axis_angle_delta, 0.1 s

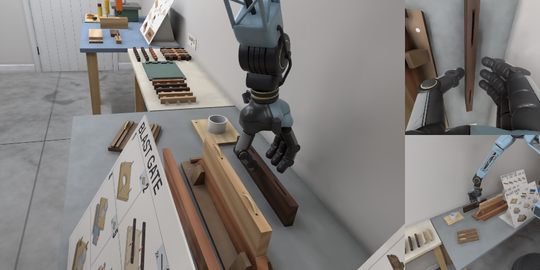R 705 402 875, 20 5 -98, 96 18 20, 34, tips 0 -30 176, 30 28 178, 0 27 178, -30 28 178. Camera 454 -214 1305, 12 86 -50, 99 -10 8

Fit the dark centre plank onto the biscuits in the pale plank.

position: 0.0 0.0 -1.8; rotation: 0.33 -0.93 0.15 0.1; gripper: 3.4; thumb: 0.0 0.0 0.0; index: 0.0 0.0 0.0; middle: 0.0 0.0 0.0; ring: 0.0 0.0 0.0
